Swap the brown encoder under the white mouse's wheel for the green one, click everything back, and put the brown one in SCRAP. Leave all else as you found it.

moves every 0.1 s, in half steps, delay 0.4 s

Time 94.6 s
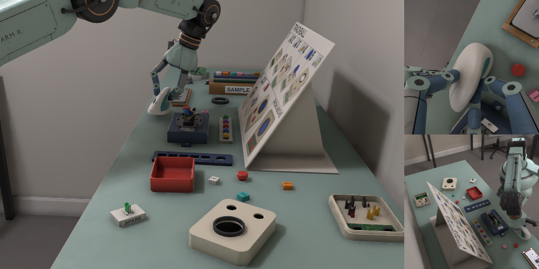C520 R478579535463593503593537495018t500472646i506510642m494510642e443509469

hold
R500502500
hold
hold
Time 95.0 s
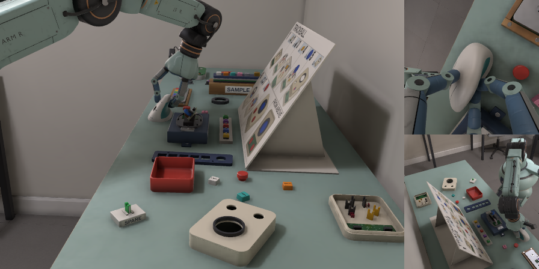C520 R478583535462593503592538495018t500472646i506510642m494510642e444511469

Rt500508498i497495498m503495498
R502500500t500501500i499500500m501500500
Rt500498500i502501500m498501500
Rt500496500i504502500m496502500
R500500500t500490500i515507502m484507502
R500496500t500481499i523510503m476510503
R508480499t500488499i523509503m477509503
R514462496500498500500t500498500i516505502m484505502
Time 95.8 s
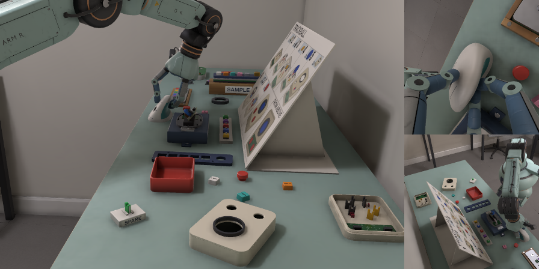C520 R478583535462592503592538495021t500470647i507511643m493511643e444511469

R517454488497486494500i509502501
R514452482495468489500m496501501
R508460481490446483500
R504472481485428480500m498500500
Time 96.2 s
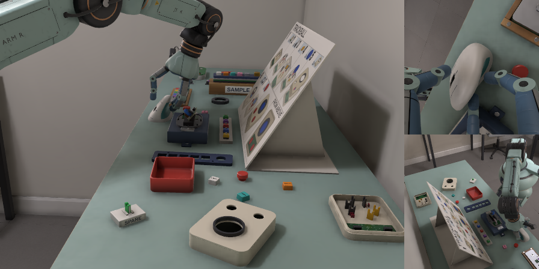C520 R479580535462593503592538495061t500454646i529519646m471519645e445511469

R500480482484420482500i501500500
R497482478480418484500m499500500
R497484476478418489500
R495486476475416493500
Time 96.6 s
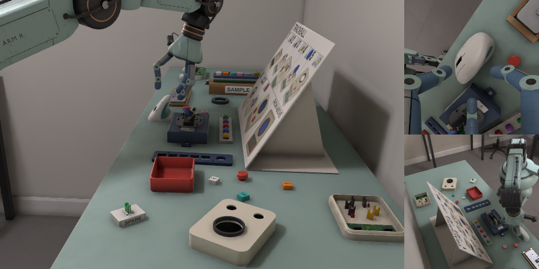C520 R482571530473596489593529521065t500459647i534520646m466521647e441512473

R495488476471416498500
R495490476472418500500
R495492474468416502500
R494492472466418504500
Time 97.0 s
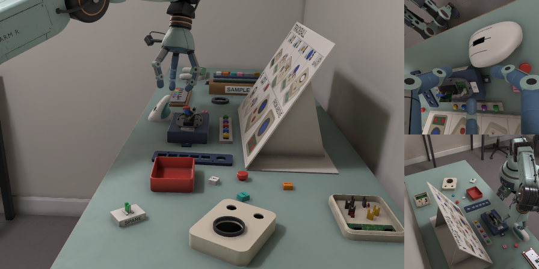C520 R483567525497594465567528569065t500459647i535520646m465520646e434506475

R496494472463418509500
R496494472461420511500
R494496472459422511500
R494498472457424512500
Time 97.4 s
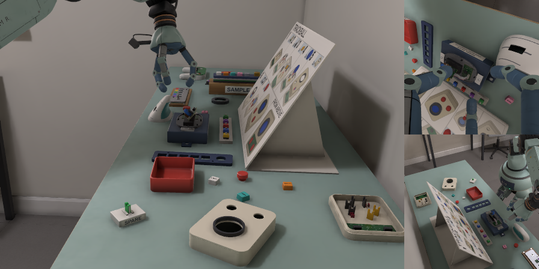C520 R482565519523584451515546587066t500459647i535520646m464521646e427495474

R496502472455424512500
R496504472455426512500
R496506470451426512500
R496508472449428513500
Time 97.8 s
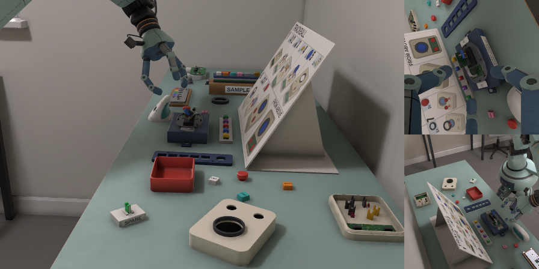C520 R482564513548572450463568563066t500459647i535520646m464521646e421485469

R496510472447428511500
R496510472445428511500
R498510472445428509500
R500512472444430507500
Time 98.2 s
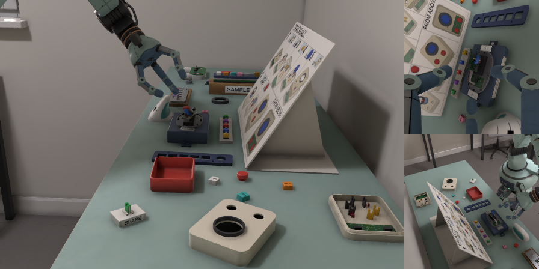C520 R482564507568561459436576506066t500459647i535520646m465521646e417477463

R500512472442430507500
R501512474444434505500
R501512474444432503500
R505514475446434501500
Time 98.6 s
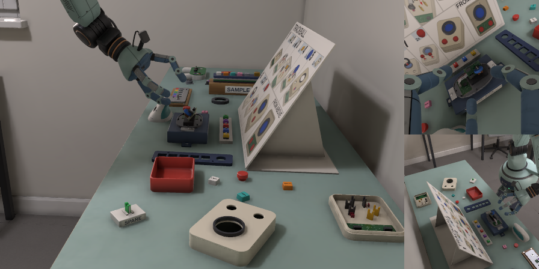C520 R482566501582553478445560442066t500459647i535520646m465521646e416471456

R511518478460452501500
R516520484476472501500
R511512493490488499500
hold
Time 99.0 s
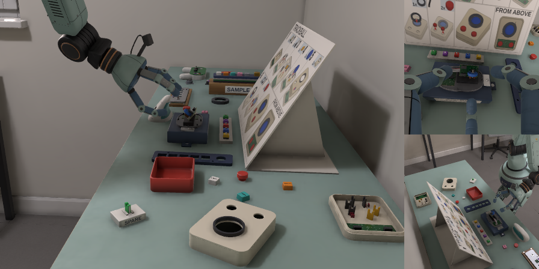C520 R482569496586550500486524404066t500459647i535520646m465521646e416466448

R500500500
hold
Rt500507500i495497501m506497501
Ri496498502m504498502
